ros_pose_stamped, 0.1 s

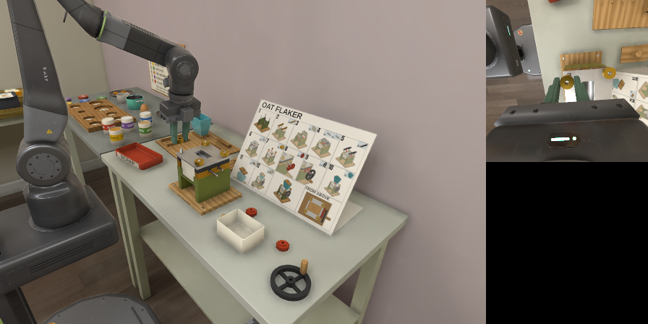R 401 -104 1057, -1 17 -99, 100 0 -1, 27. Base. Camera -20 -872 1431, 59 66 -47, 76 -65 2
pose: {position: {x: 0.4010, y: -0.1039, z: 1.0566}, orientation: {x: -0.703, y: -0.706, z: -0.056, w: 0.066}}
gripper: {position: 0.0268}
base: {forward: 0.0000, left: 0.0000, turn_left: 0.000}

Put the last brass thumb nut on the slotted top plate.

pose: {position: {x: 0.4056, y: -0.1009, z: 1.0461}, orientation: {x: -0.704, y: -0.704, z: -0.059, w: 0.066}}
gripper: {position: 0.0003}
base: {forward: 0.0001, left: -0.0001, turn_left: 0.000}
